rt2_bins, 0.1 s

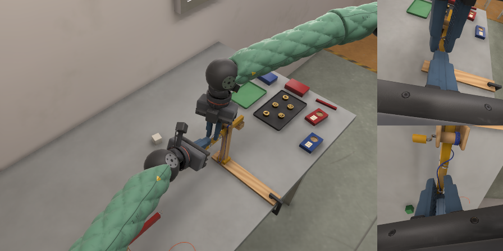R 691 -124 205, -4 17 -99, -96 -27 0, 13. L 689 -89 204, 4 -91 -41, -100 -4 1, 0. Camera 338 392 939, 44 -50 -74, -76 -66 0

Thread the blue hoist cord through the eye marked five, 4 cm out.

0 128 128 128 128 128 128 225 128 130 128 128 128 128 255
